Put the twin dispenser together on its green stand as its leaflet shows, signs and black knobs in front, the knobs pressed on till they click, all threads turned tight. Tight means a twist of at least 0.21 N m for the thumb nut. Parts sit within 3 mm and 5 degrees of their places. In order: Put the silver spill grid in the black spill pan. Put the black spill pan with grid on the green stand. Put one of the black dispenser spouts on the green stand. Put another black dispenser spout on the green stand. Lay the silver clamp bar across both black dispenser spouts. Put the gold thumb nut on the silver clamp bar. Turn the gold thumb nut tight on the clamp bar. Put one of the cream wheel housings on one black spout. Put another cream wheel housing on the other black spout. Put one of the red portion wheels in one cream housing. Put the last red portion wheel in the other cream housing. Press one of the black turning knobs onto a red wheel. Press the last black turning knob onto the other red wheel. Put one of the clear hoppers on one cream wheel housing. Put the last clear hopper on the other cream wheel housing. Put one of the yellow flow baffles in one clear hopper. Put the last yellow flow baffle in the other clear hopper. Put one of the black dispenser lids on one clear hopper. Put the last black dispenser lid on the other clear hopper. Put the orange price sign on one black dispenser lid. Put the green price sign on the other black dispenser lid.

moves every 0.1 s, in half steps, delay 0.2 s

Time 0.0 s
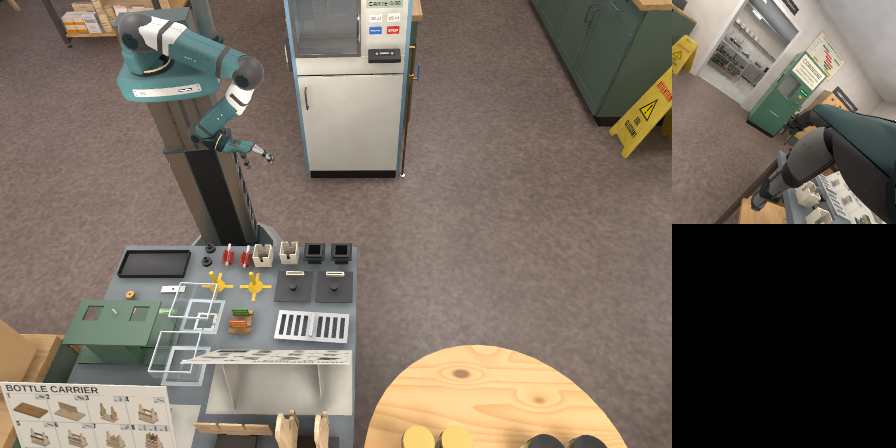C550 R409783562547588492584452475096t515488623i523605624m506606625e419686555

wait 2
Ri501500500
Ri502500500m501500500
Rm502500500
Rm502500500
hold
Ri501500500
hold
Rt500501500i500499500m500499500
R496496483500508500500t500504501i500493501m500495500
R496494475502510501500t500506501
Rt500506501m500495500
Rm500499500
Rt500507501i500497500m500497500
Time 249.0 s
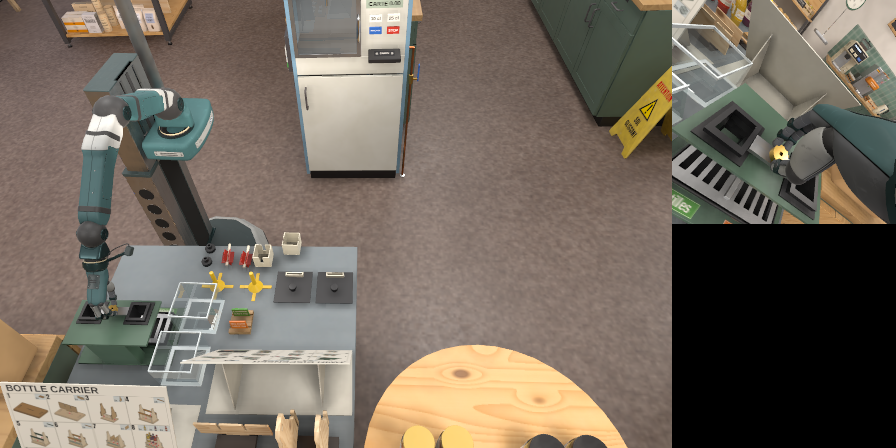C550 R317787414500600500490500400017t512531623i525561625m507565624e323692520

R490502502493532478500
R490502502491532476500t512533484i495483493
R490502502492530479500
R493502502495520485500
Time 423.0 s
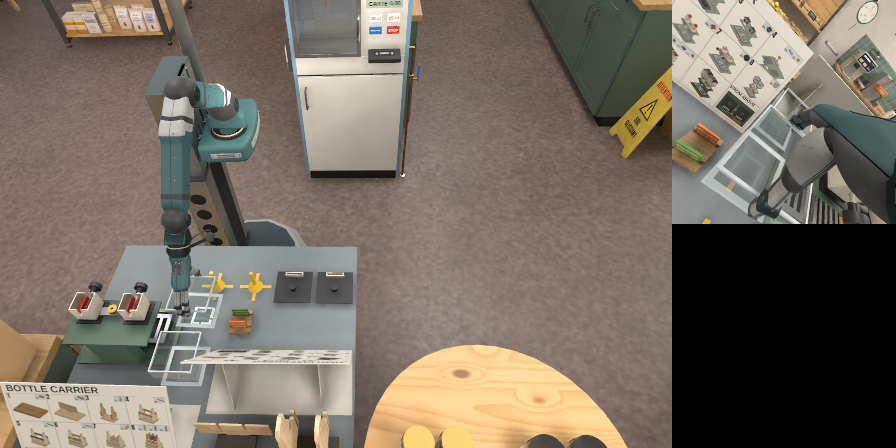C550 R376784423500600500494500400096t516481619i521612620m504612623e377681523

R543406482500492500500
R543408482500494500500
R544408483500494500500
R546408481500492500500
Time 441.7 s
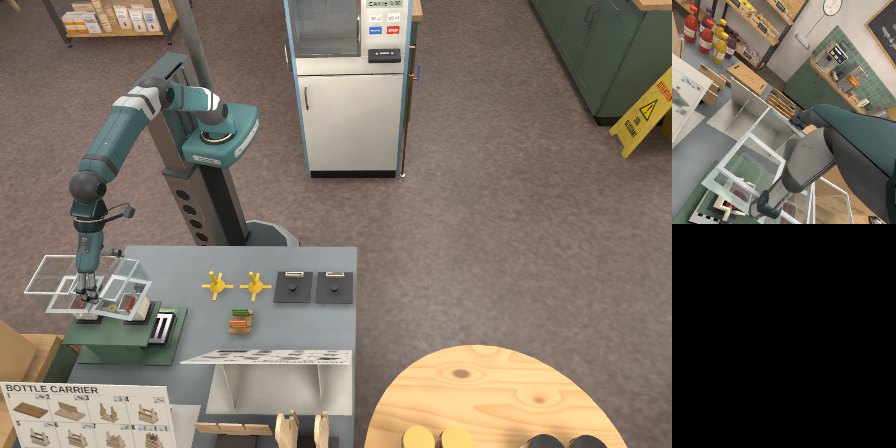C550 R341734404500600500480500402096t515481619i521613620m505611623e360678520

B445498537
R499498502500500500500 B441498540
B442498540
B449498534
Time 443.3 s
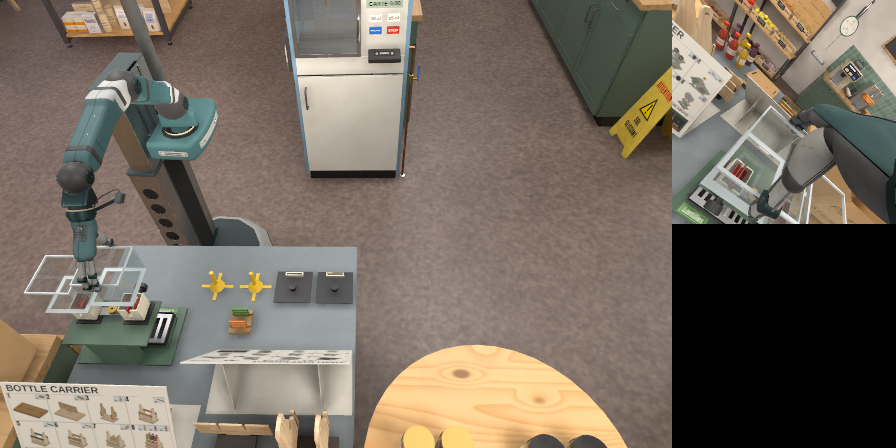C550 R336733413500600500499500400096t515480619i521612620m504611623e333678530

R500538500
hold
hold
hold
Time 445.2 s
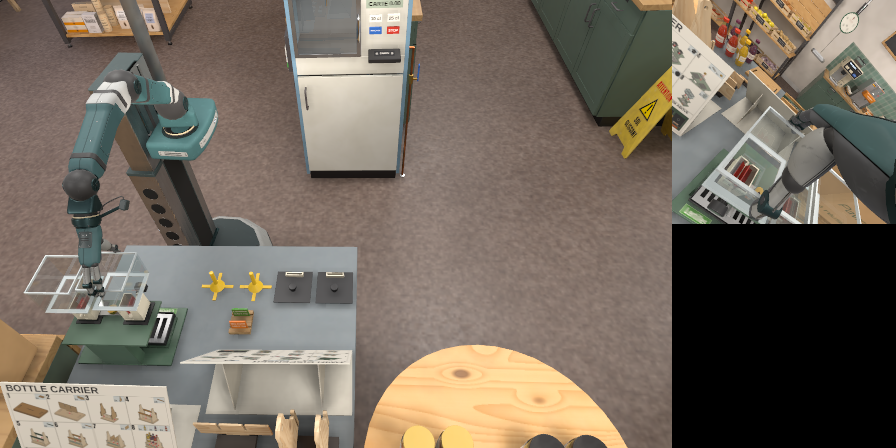C550 R336740413501600500497500400096t514480619i521612621m504611623e333678530

R499514502
R499516502t500513503i499489503
R499512502
hold
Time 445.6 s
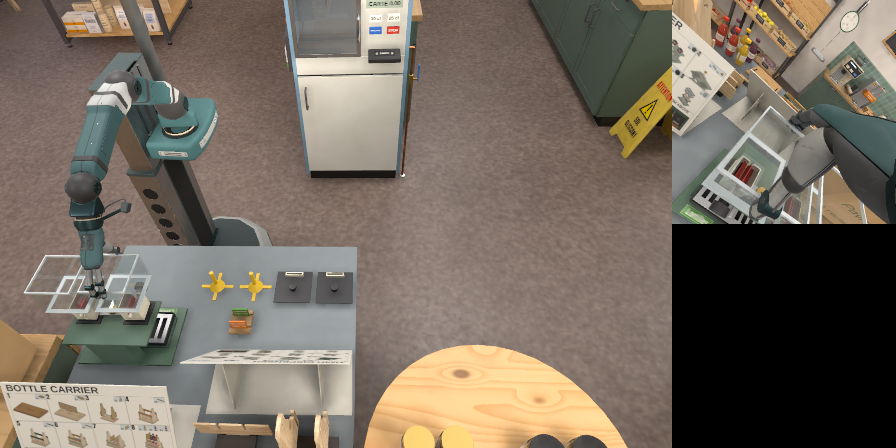C550 R336743413501600500497500400096t514480619i521613621m504611623e333679530

hold
Rm501488502
Rt498509503i499492503m501491502
Rt500503501i500497501m500497501
R502498501t500499499i500501499m500501499
Rt502497498i500503498m500503498
Rt504495497i500505496m500505496
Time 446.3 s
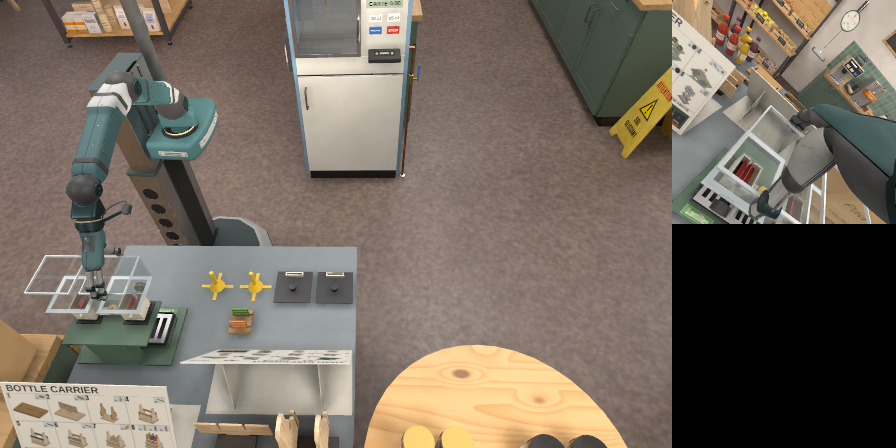C550 R336744413501600500497500400096t515481619i521614620m504612623e333679530

Rt501493496i500507495m500509493
Rt496495497i500504497m500507495
Rt497498498m500503497
R500494500
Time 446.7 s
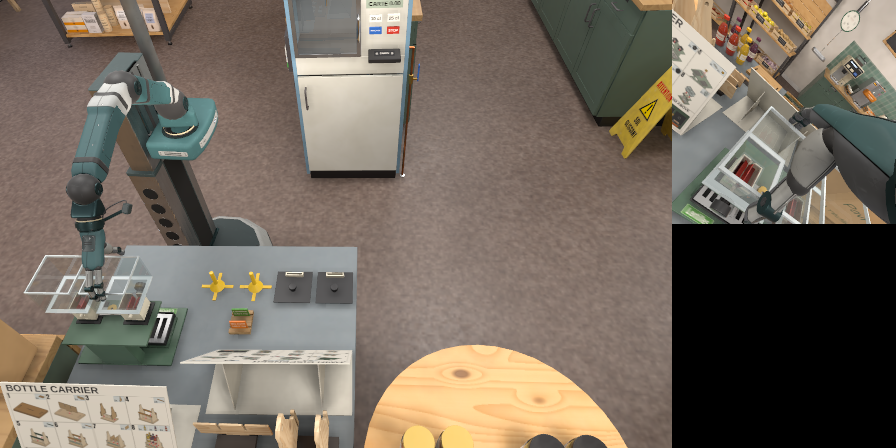C550 R336744413501600500497500400096t517474615i521620615m504620617e333679530

R500462500
R500432500
R499444502
hold
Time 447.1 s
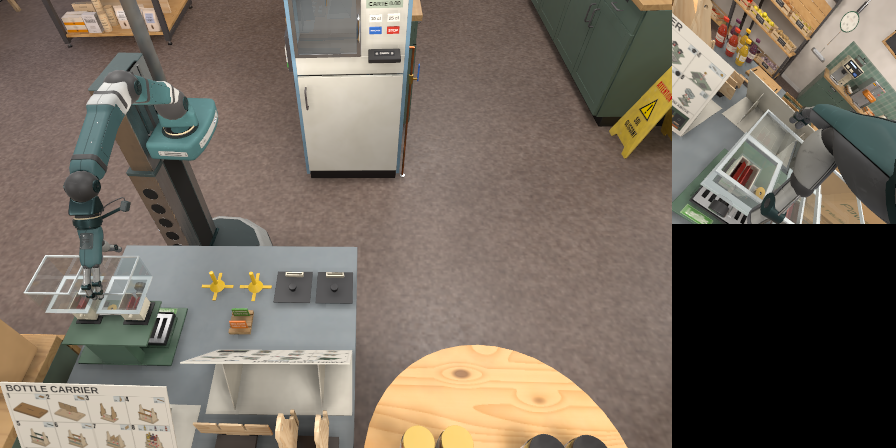C550 R336741413501600500497500400096t514474614i521620615m504621616e333679530

R500498500
R501500498
hold
hold
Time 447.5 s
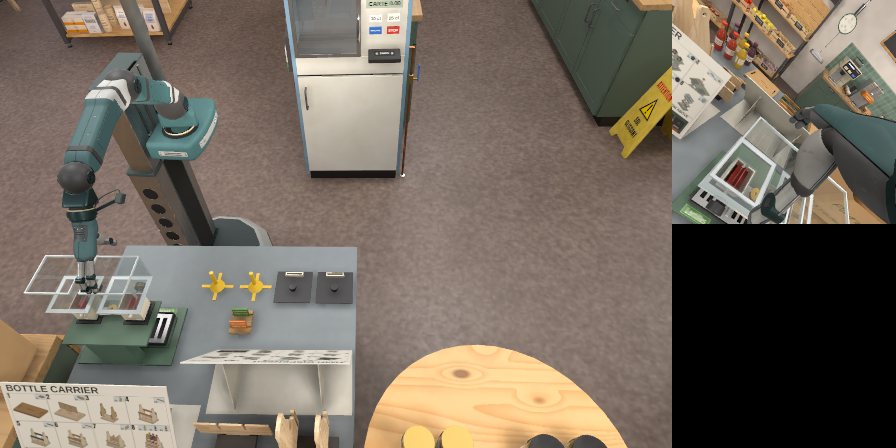C550 R336734413501600500497500400096t514474614i521620615m504621616e333678531

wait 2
Rt501500500i500499501
Rt501503503i501496504m500498502
Rt502507505i502489507m501493505
Rt500511507i503492506m502489508
Rt500511506i502490506m502488507
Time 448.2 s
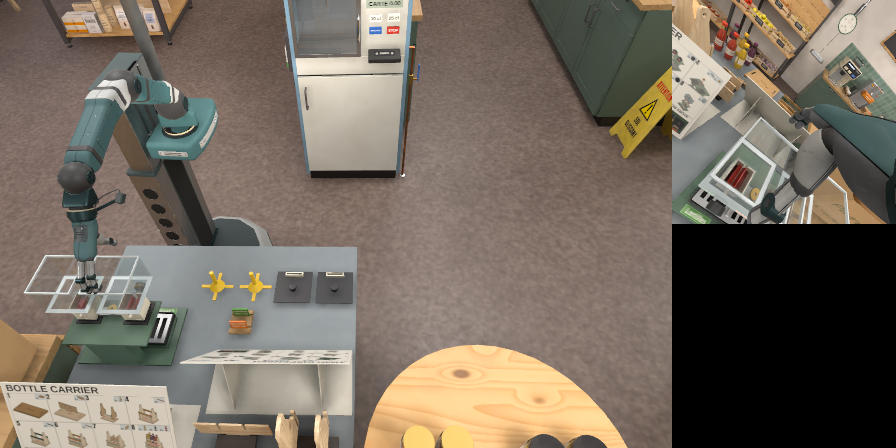C550 R336734413501600500497500400096t515474615i521619616m504621616e333678530

Rt501508504
Rt500504502i500495502
hold
hold
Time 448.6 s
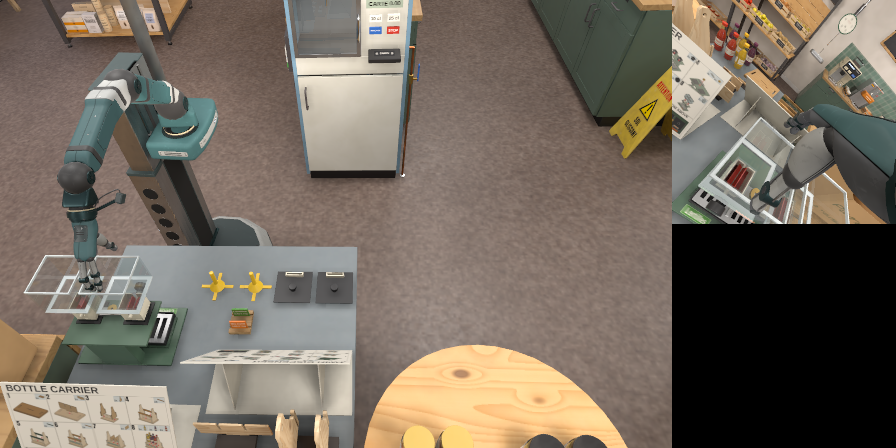C550 R336734413501600500497500400096t515486622i524608623m506608624e333678530

R499500544t500511501i500489500m500487500
R498500587498502499500t500516501i500489500
R499496613t500515501i500490500m500487501
R499498611t500512500i500490499m500487500
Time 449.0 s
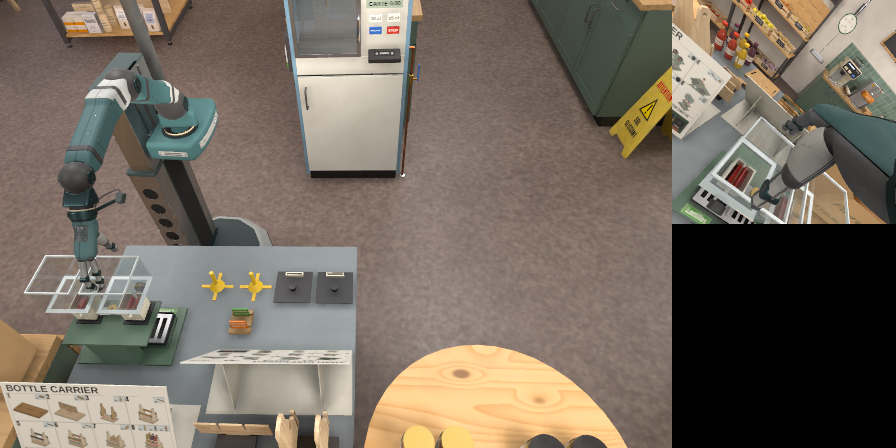C550 R336734415501600500497500400096t515490624i524601626m506603625e333675533

R497512604t500513500i500489500m500488500
R495524600t500513500i500489500m500488500
R494546588t500511500i500488500m500488500
R492570570503500500500t500510500i500488500m500488500
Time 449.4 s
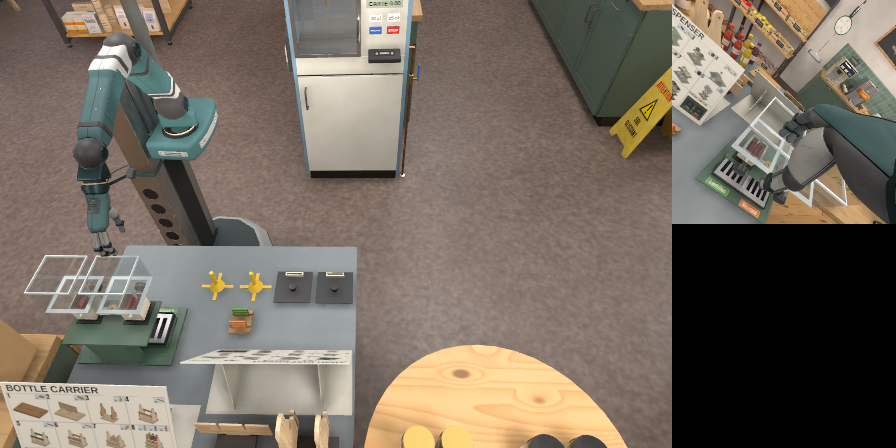C550 R336734435502600498496498400065t516507624i524587625m506587625e333660553

R490592547504502501500t500501500i500497500m500499500
R488600532t500504499i500498499m500498499
R487604523t500503500i500497500m500496500
R489604522m500495500
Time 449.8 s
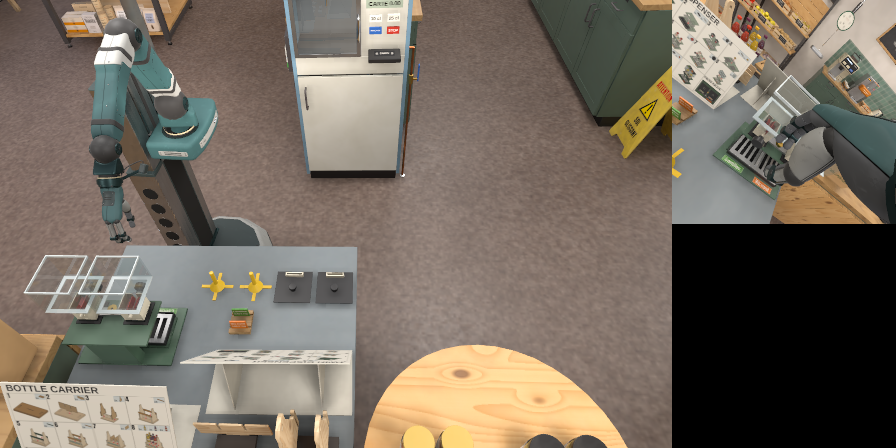C550 R334748453501600499495499400037t516521625i524572625m506573625e333657562

R488606519500502500500t500499500i500501500m500500501
R487606521500502500500t500508498i500496499m500497499
R487604521t499500500i500499500m500499500
R489604522502502501500t500506499i500496500m500496499
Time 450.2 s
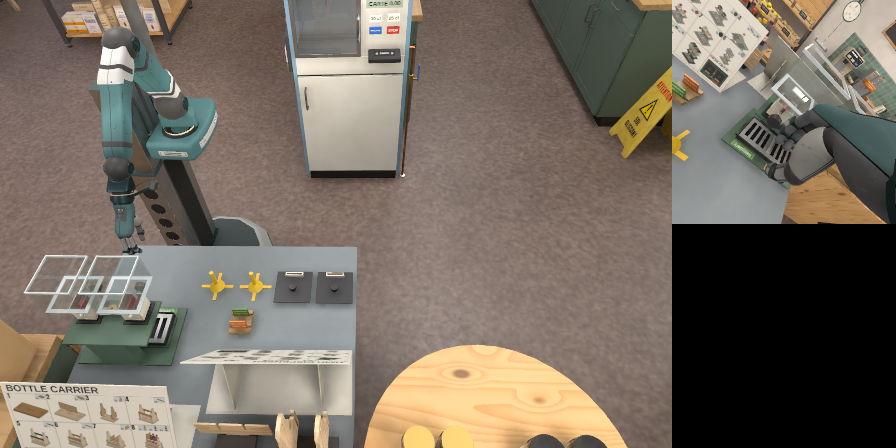C550 R332769458501600500494500400032t516523624i524570625m506570625e332660554

R489604522t501511498i499494499m500494498
R488598519t500499500i500501500m500501500
R491562513t499495501m500503501
Rt499493502
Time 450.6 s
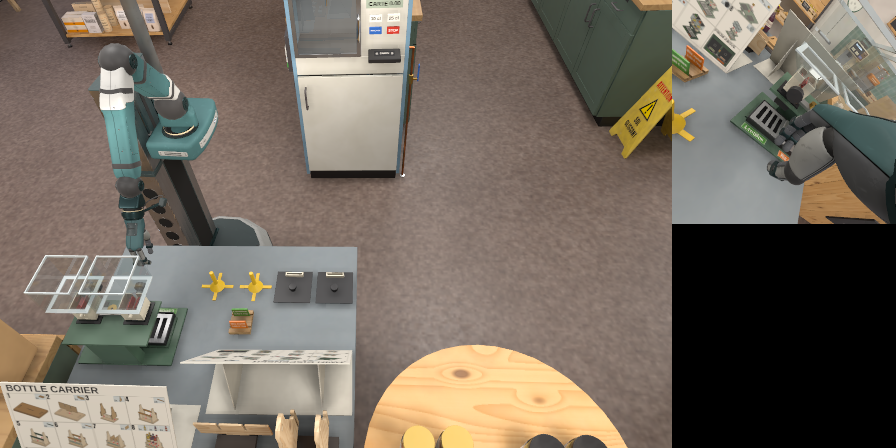C550 R329791462501600501493501400021t516530623i524566625m506566624e331667543

R499500502
hold
R500500500
hold
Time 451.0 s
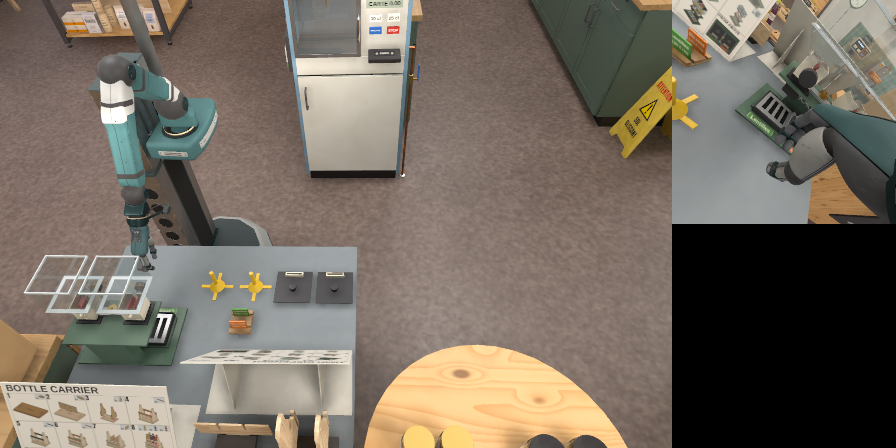C550 R328799464500600501493501400029t515525624i524569625m506569625e330671538

B504500500
B514500501
B529500505
B544501512
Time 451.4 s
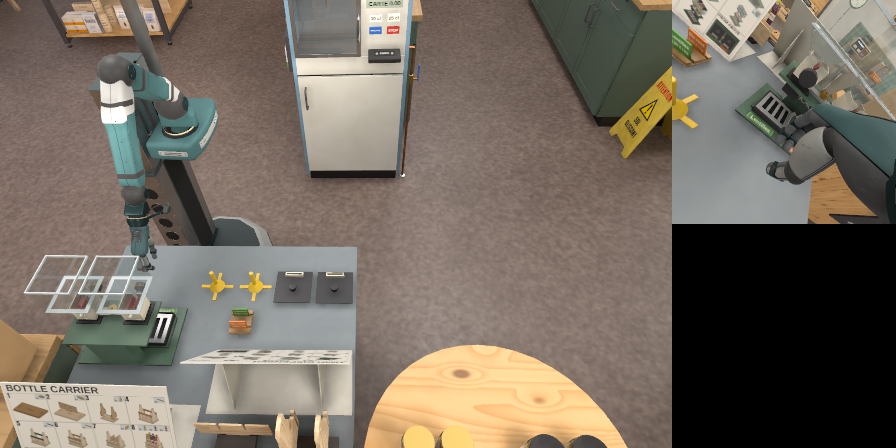C550 R328799464500600501493501400029t515525625i524569625m506569625e330671538

B555502516
B560502514
B560502512
B556502511
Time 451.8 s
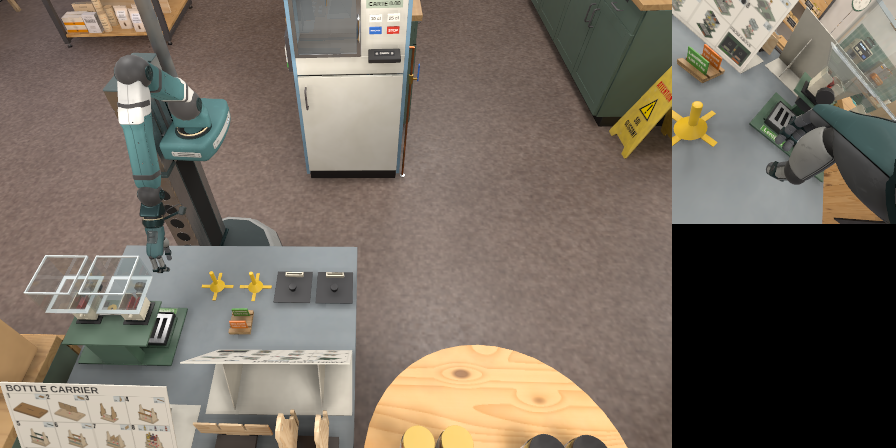C550 R345799461500600501493501400029t515525625i524569625m506569625e346671536

B547502509
B534502506
B517502503
hold
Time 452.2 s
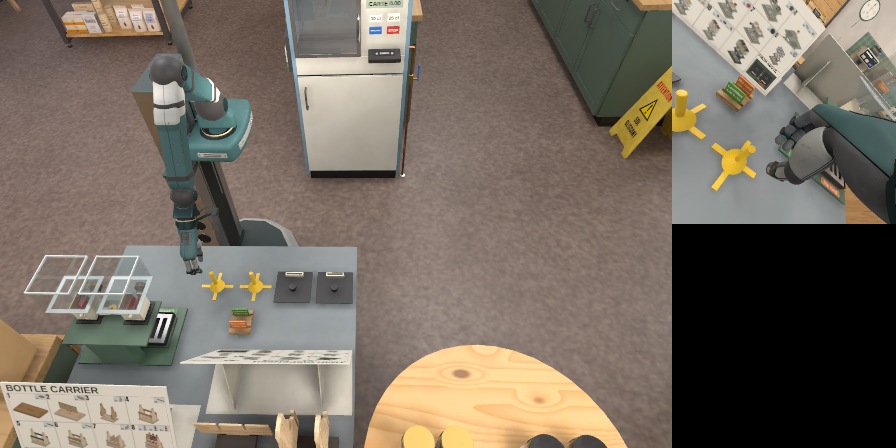C550 R369799459500600501495501400029t515525625i524569625m506569625e370671534

hold
hold
hold
hold
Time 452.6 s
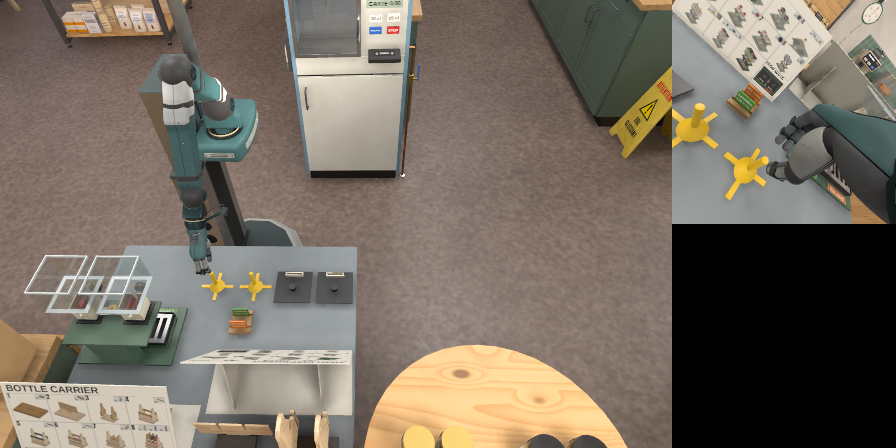C550 R376799459500600501496501400029t515525625i524569625m506569625e375671533

hold
hold
hold
R500516500 B500500500
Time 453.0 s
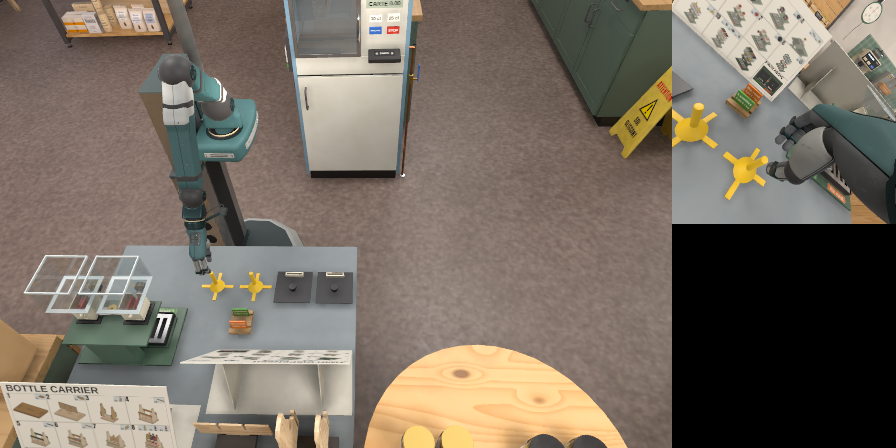C550 R376799459500600501496501400029t515525625i524569625m506569625e375671533

R498530499498500499500
R500526497
hold
R500500500500500500500
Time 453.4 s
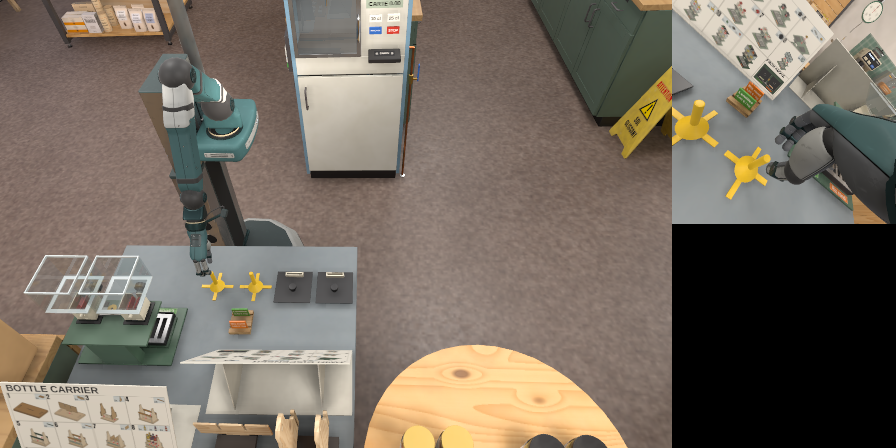C550 R376802459500600500496500400029t515525625i524569625m506569625e375673531

hold
hold
hold
hold
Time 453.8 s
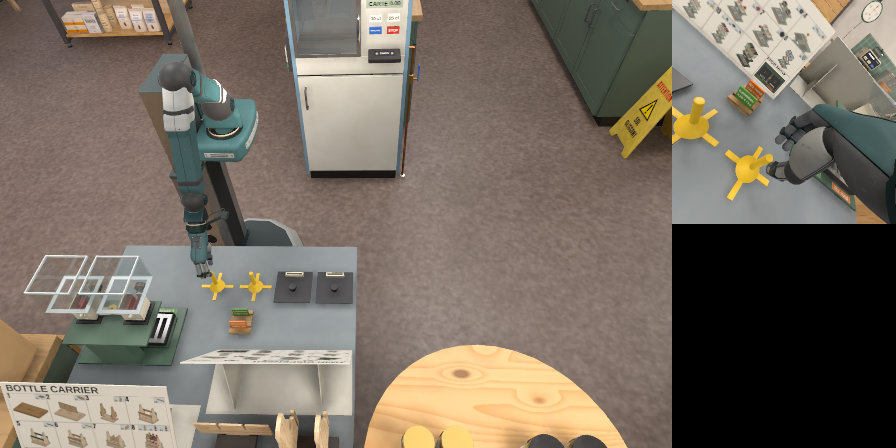C550 R376803459500600500496500400029t515525625i524569625m506569625e375674530

R502520501
R502540501
R500542500
R500530500
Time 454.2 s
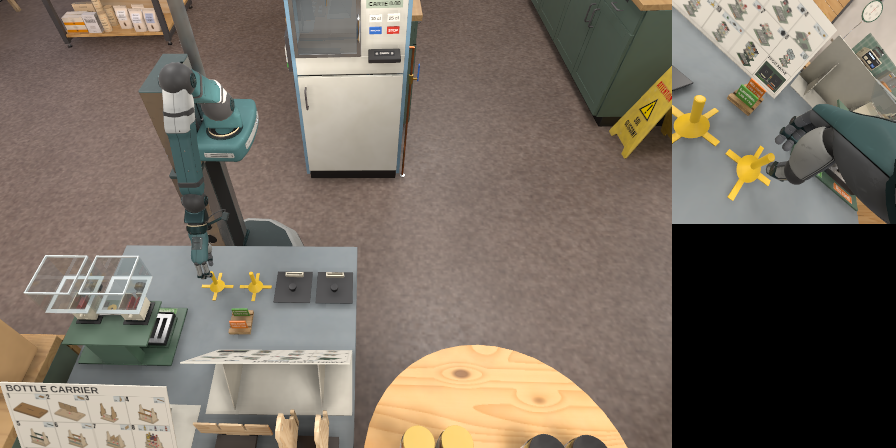C550 R376806459500600500496500400029t515525625i524569625m506569625e375675529

R500516503
hold
hold
Rt500507500i500496500m500495500
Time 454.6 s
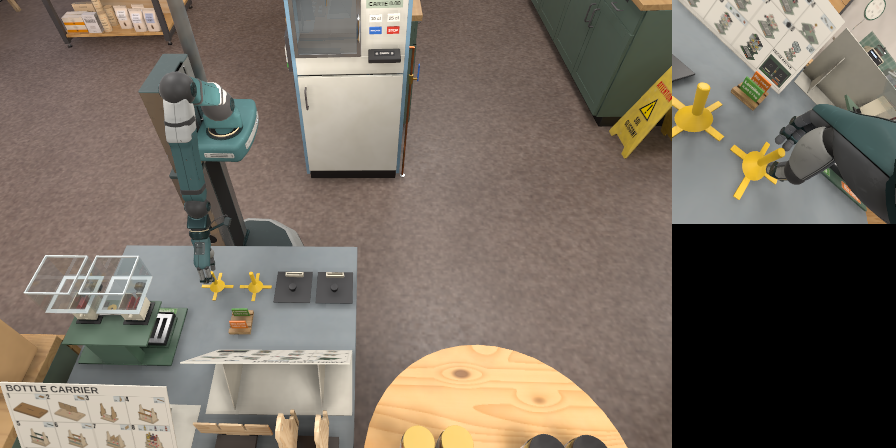C550 R376811459500600500496500400029t515525625i524569625m506569625e375679525

hold
Rt500507500i500496500m500495500
Rt500505500i500496500m500495500
Rt500505500i500496500m500495500
Rt500505500i500496500m500495500
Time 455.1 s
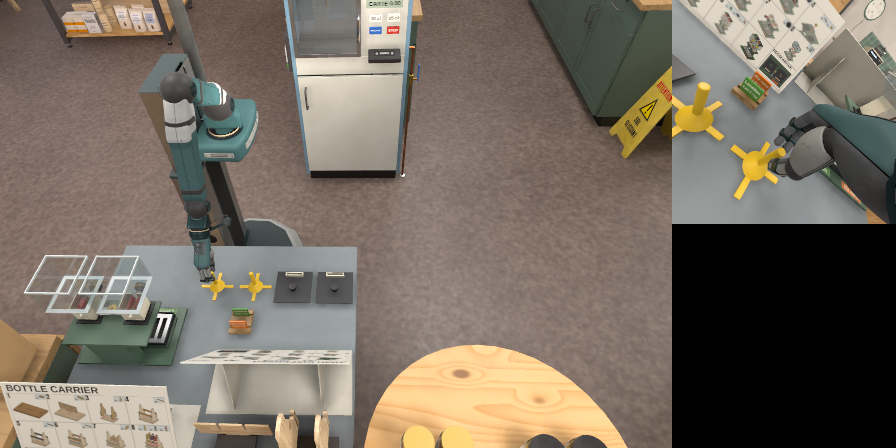C550 R376811459500600500496500400018t515532625i524565625m506564625e375679525

Rt500505500i500496500m500495500
Rt500501500i500496500m500497500
Ri500495500m500500499
Rt500505499i500499500m500498499
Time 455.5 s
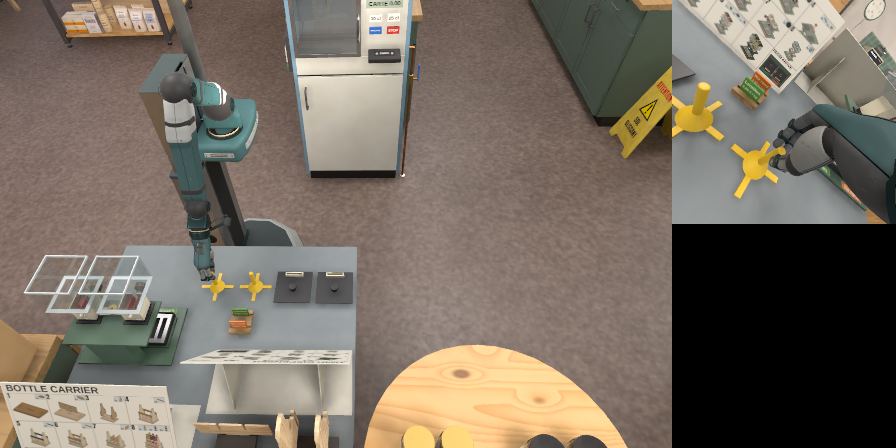C550 R376811459500600500496500400009t515536625i524561625m506559626e375679525

Rt501510497i499499499m500496498
Rt501511497i499499499
Rt501509497i499497499
hold
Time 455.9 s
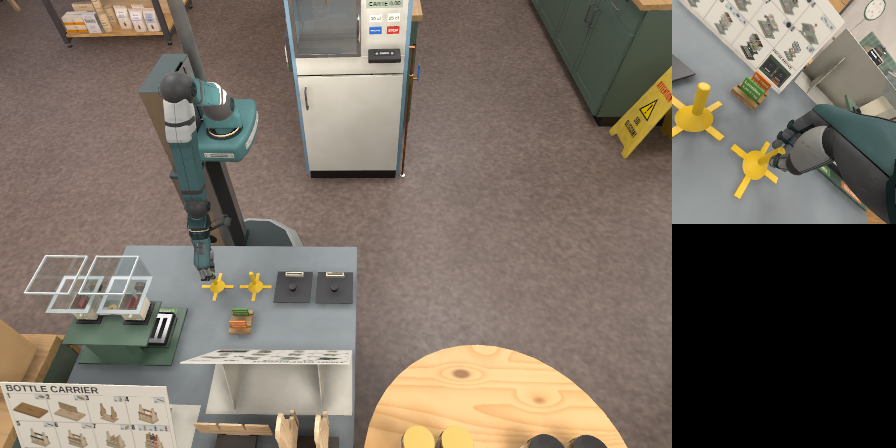C550 R376811459500600500496500400007t515537625i524559626m507558625e375679525

hold
R500470497
R500446497
R500454500
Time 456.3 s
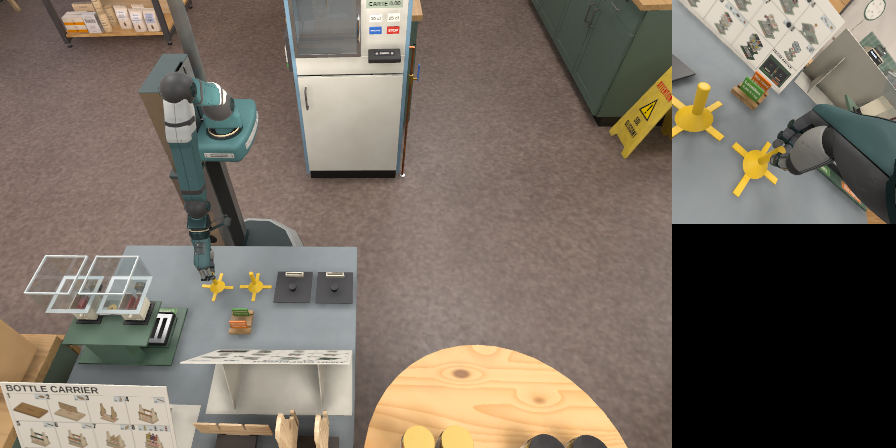C550 R376811459500600500496500400006t516538625i524560626m507558625e375679525

hold
R500498497500500500500
R500500497
hold
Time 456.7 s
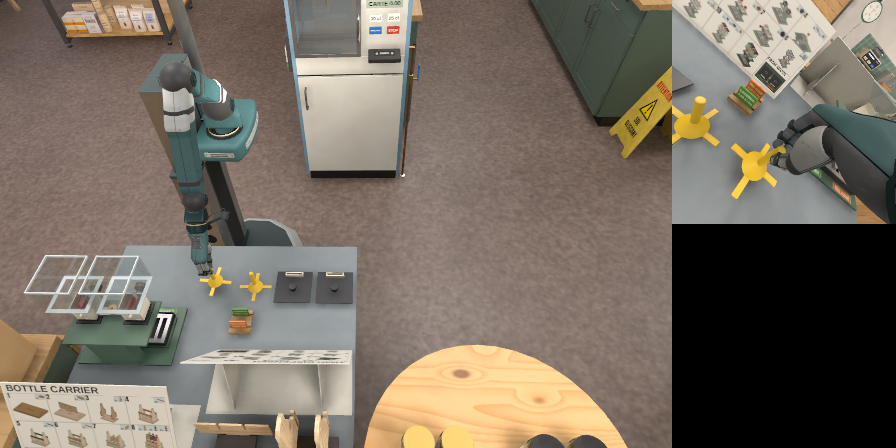C550 R376804459500600500496500400006t516538625i524560626m507558625e375674530

hold
hold
Rt499507498
R500492497
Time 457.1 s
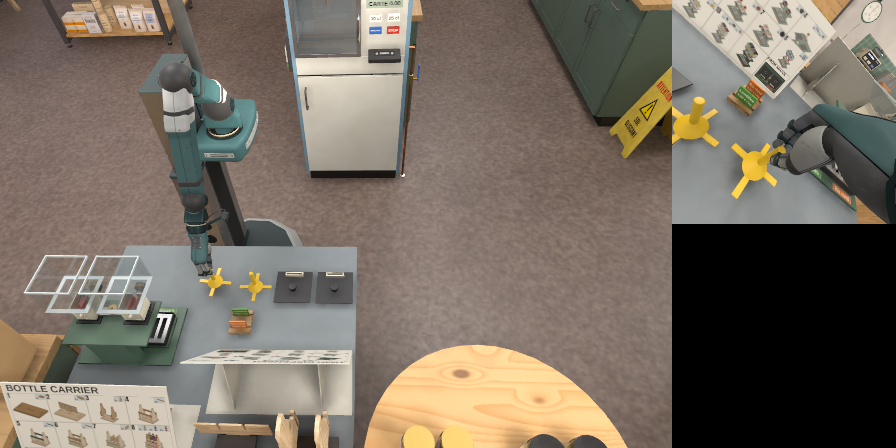C550 R376804459500600500496500400006t516538625i524560626m507558625e375674530

R497460479500506497500
R494422458499512492500
R492400448501516490500
R491396447501514490500
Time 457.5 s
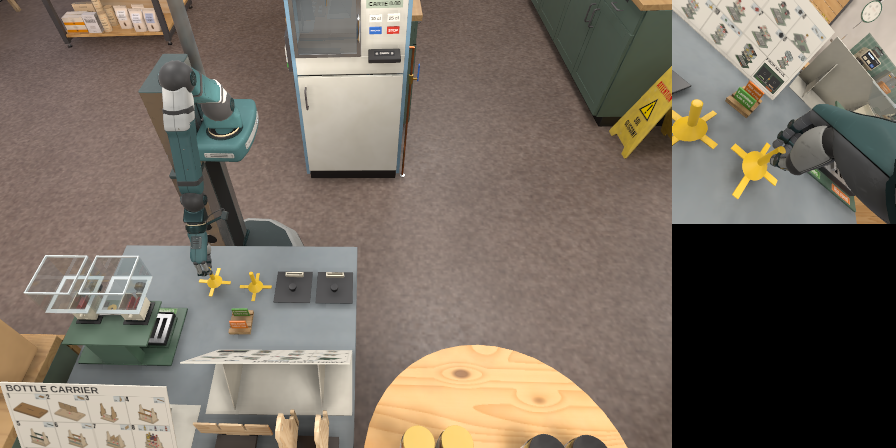C550 R376801457501600500494500400006t515538625i524560626m507558625e375673531

R491398447502514491500
R492398448502514491500
R494398447501514490500
R492398445501516490500
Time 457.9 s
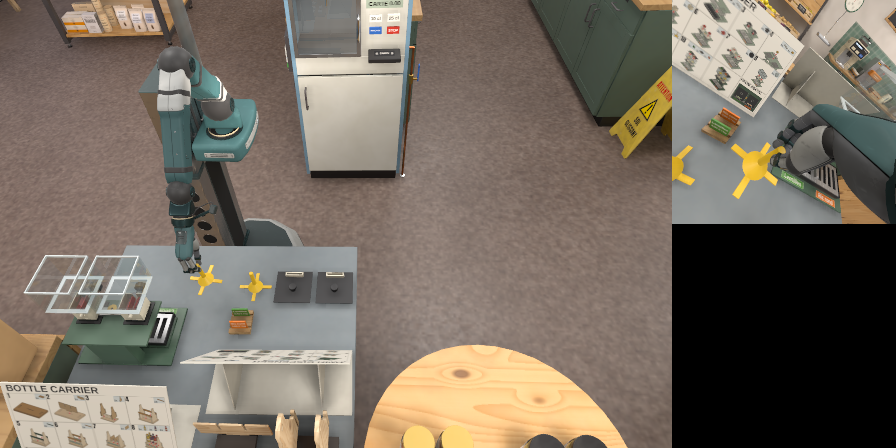C550 R374780446508600500484501401006t515538625i524560626m507558625e375667539

R491398447501516490500
R491400447501514490500
R494398447501514490500
R494400447501514490500
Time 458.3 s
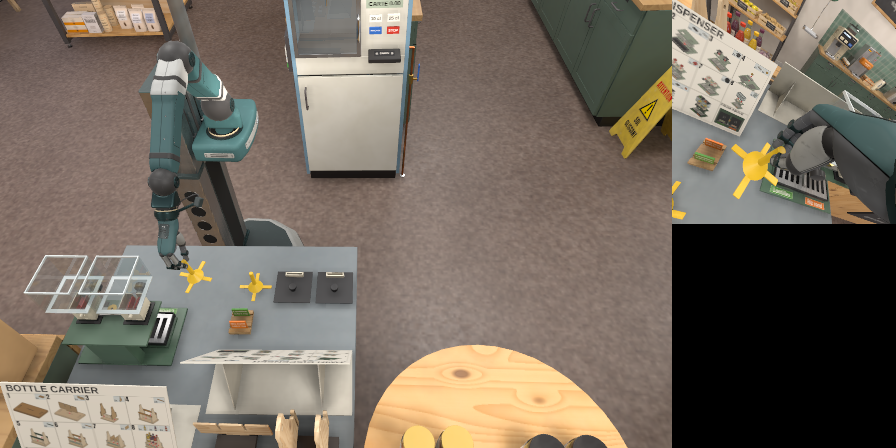C550 R373759435515599500473504404006t515538625i524560626m507558625e374665541

R492400448501514490500
R491400447499514492500t500509497i499495498
R491398447499514492500m499495498
R494400447501514490500t500510497i499495498
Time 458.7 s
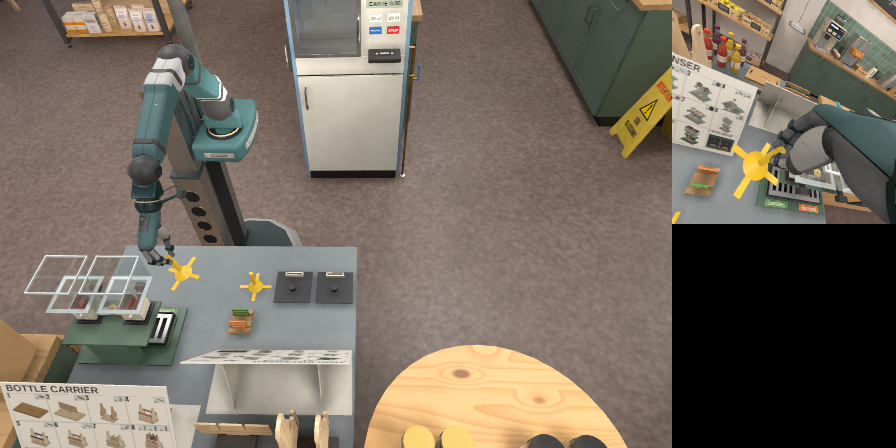C550 R372738424522598499464507407006t515538625i524560626m507558625e374667539

R494404449502514491500m500494498
R494410452501512493500m500495498
R495438466500508494500t501511496
R499472486
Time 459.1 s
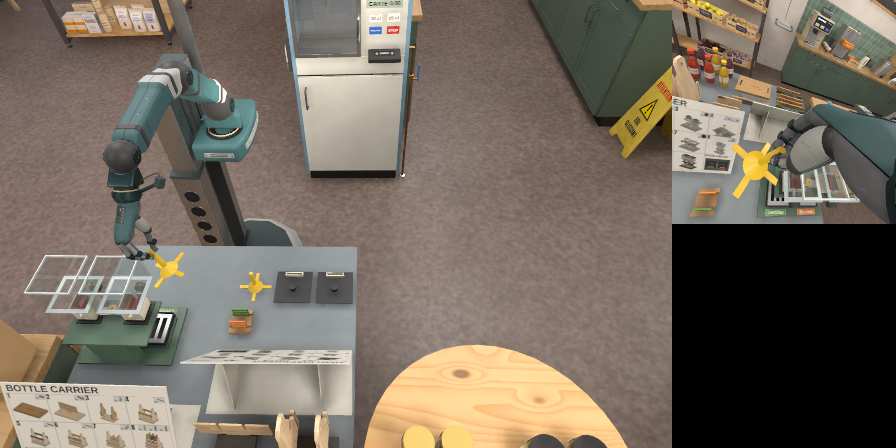C550 R371717413528596498455511411005t515538625i524559625m506558625e373674530

hold
Rt500508498i499496499m500496499
Rt500507498
hold
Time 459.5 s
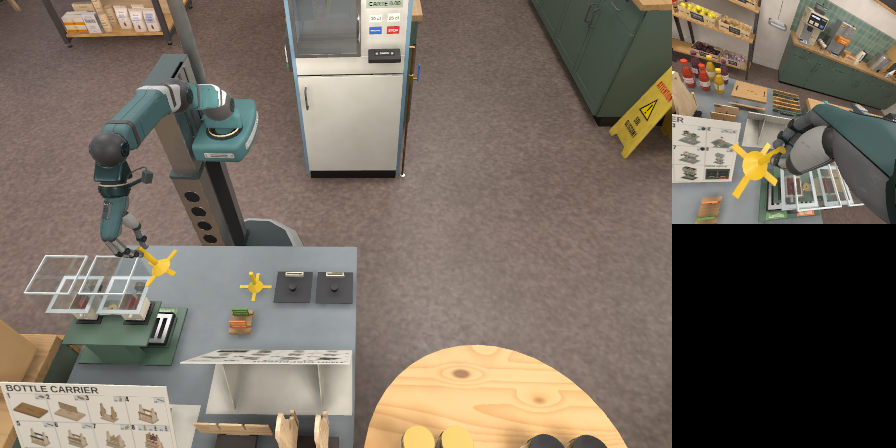C550 R370710409530595497452512413005t515538624i524559625m506558625e372682523

hold
R501500498
hold
hold
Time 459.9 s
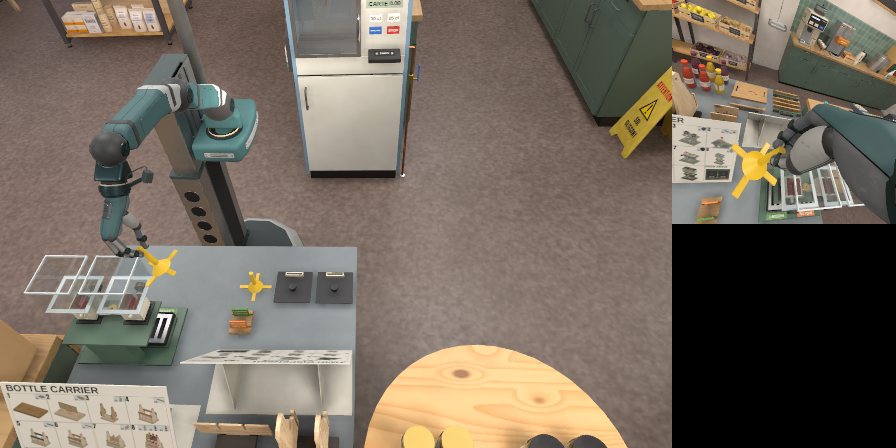C550 R370709409530595496453512413006t515538625i524559625m506558626e372682523

hold
hold
B497500500
B488500501
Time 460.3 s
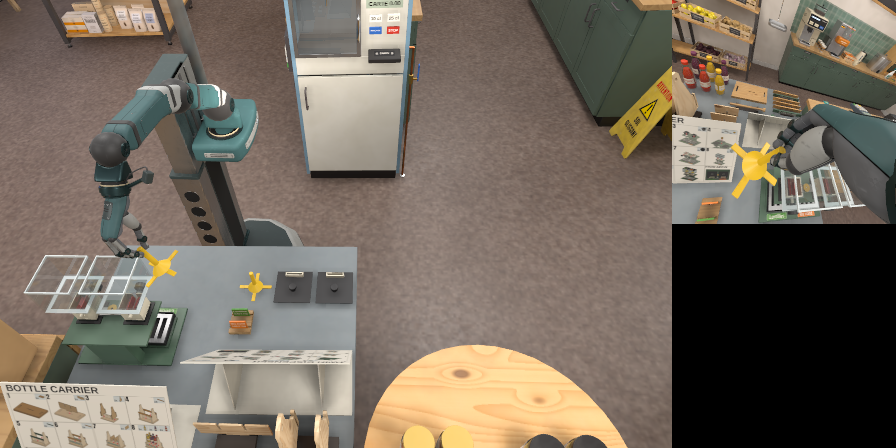C550 R370710409530595496453512413006t515538625i524559625m506558626e372682522

B477500503
B466500504
B456500505
B447500506
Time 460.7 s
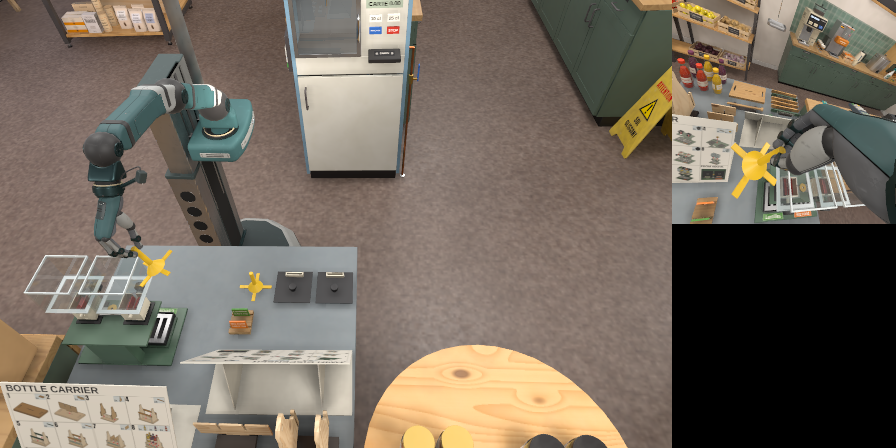C550 R365710409530595497453512413006t515538625i524559625m506558626e368682523

B440499507
B435499507
B431499506
B429500505
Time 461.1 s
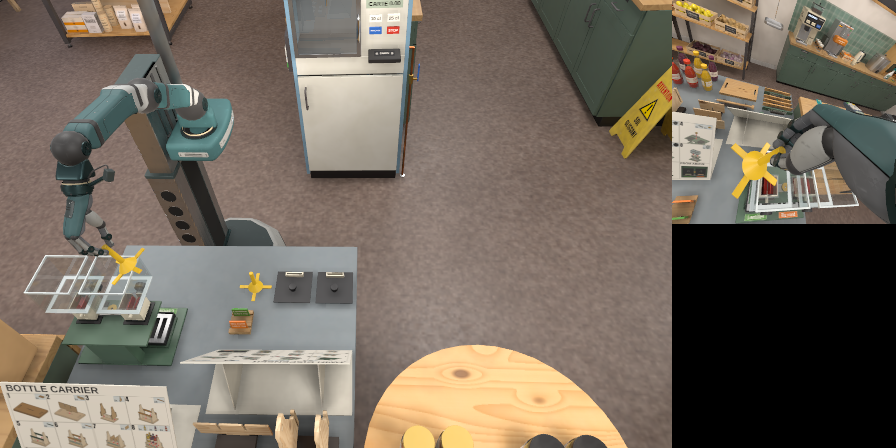C550 R346710411530595497454512412006t515538625i524559625m506558626e348682525

B429499506
B431499507
B435499506
B440500503
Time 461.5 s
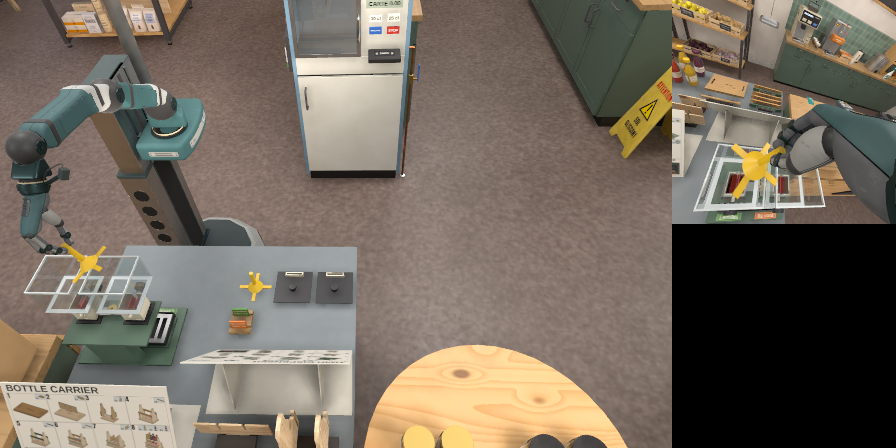C550 R320710413530595498456512411006t515538625i524559625m506558626e320682527

B447500504
B456500504
B467500504
B478500502
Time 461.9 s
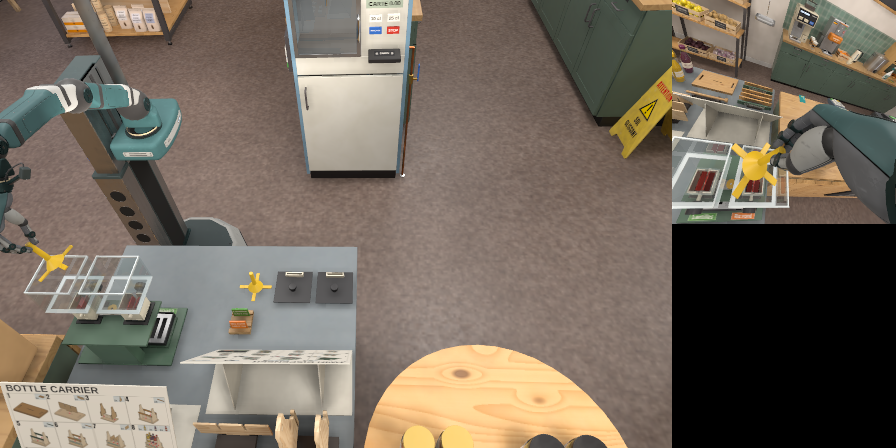C550 R298710414531595498457512410006t515538625i524559625m506558626e296682528

B489500501
hold
hold
hold
